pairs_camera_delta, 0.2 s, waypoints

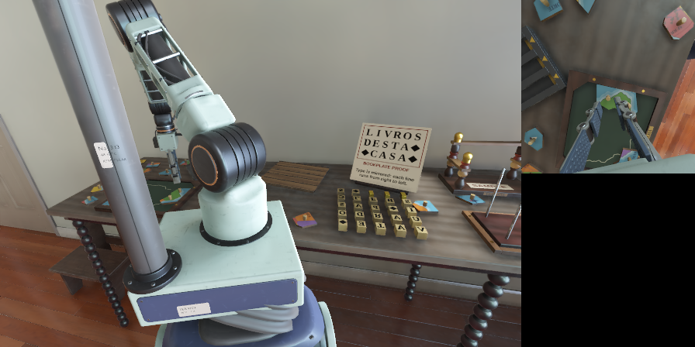R -333 10 978, 6 90 42, 24 40 -89, 30. Base. Camera 488, -7 -91 -42

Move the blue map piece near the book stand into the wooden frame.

position x=+0 y=-1 z=-1 rotation rx=-0.1 ry=+0.1 rz=-0.1
